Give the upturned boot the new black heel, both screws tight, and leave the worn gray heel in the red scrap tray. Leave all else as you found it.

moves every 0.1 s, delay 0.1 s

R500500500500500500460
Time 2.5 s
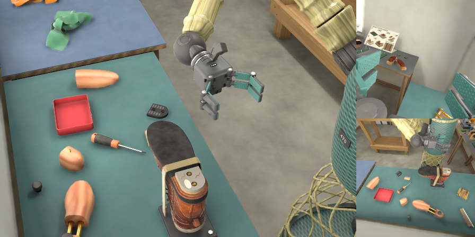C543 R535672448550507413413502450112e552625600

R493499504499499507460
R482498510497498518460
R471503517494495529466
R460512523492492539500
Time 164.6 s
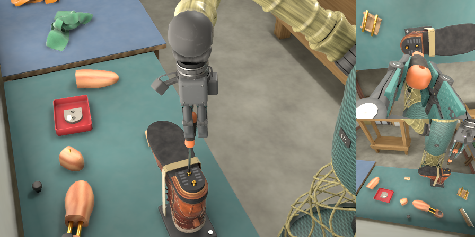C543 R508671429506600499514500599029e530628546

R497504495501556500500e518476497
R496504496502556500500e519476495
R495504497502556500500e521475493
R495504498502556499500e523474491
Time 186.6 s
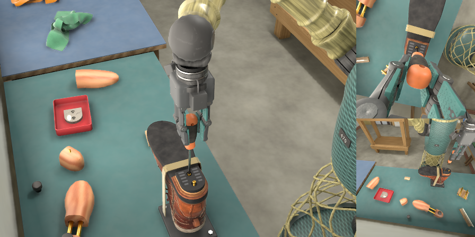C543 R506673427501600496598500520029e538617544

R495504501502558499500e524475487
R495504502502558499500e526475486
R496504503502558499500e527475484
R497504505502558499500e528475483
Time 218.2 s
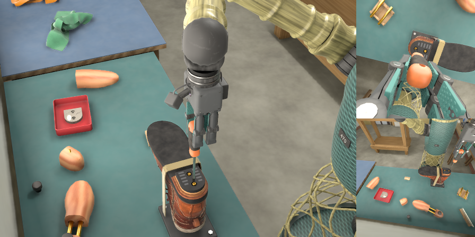C543 R511671423500600501460499592029e525636540

R498505502500473500500
R500507500500496500500
R503505497500523500500
R504503496501543500500e509484498
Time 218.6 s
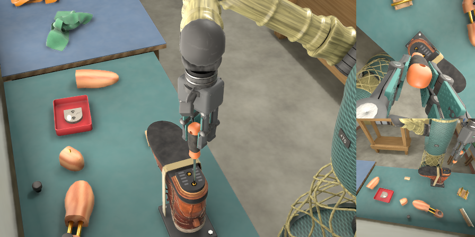C543 R510672425500600500426500567029e522642541

R503503494501552500500e510482497
R502504494501554500500e511481496
R500504494501555500500e513480495
R499504494501555500500e514479494
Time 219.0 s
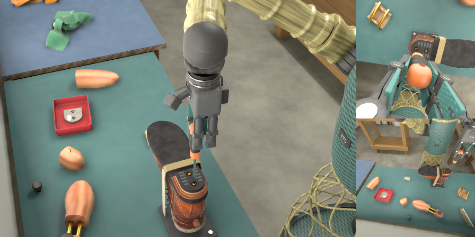C543 R511672422500600500489500599029e526634540

R498504494501554500500e515478493
R497504495502555500500e516478492
R496504496502556500500e516478492
R495504497502557500500e517478491
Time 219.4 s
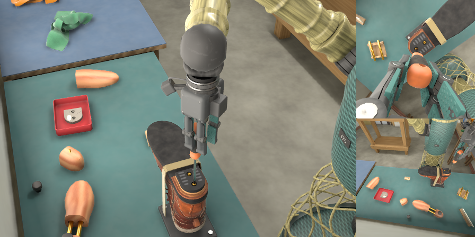C543 R511672420500600499557500582029e533625538

R494504498502557499500e519477490
R494504499502558499500e521477489
R494504500503558500500e521477489
R494504501503558499500e522478488
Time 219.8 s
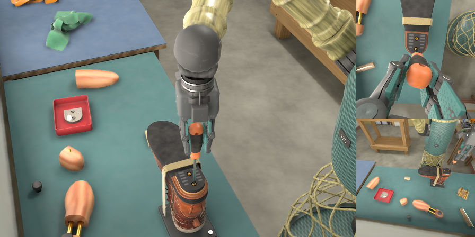C543 R508672419501600498600499499029e541615535

R494504503503558499500e523478488
R496504504503557499500e525477488
R497504505502557499500e527477487
R498504506503557499500e529477485
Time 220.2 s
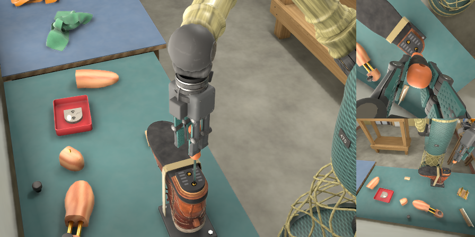C543 R505673420500600498564498423029e550605532

R499504506503557499500e530478483
R500504506502557499500e532479482
R502503506502557499500e534480480
R503503505502557499500e536480477
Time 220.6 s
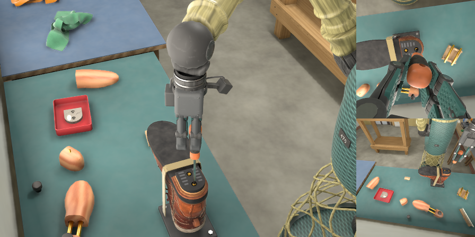C543 R505673422500600498482498402029e563596526

R502503503502543500500e527486481
R501503501502519500500
R500503501501505500500
hold
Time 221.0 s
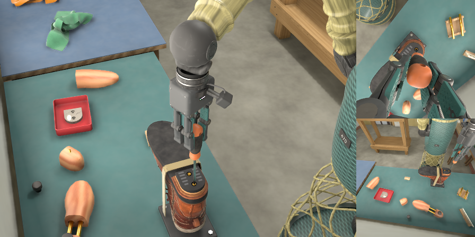C543 R506673424500600499430499428029e574590520

hold
R500500500501502500500
R500495500501504500500
R500494499501489500500
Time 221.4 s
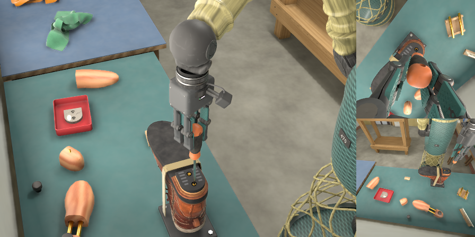C543 R506673424500600499429499430029e574590520

R499496497500463500500
R497499495499447500500e465518519
R497500494499443500500e463522519
R500500494500443500500e466523515
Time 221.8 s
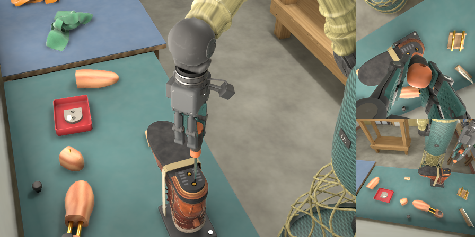C543 R505671423500600500468500405029e566594524

R503500493500443500500e469523511
R503500493500443500500e471522510
R504500495500443499500e473522509
R506500496500443499500e475522508
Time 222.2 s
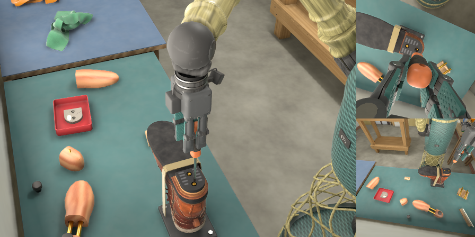C543 R505671420500600500552500414029e553604530

R506500497500443500500e477522508
R506500498500442500500e478522507
R506500500500443500500e479522507
R507500501499443499500e480522508
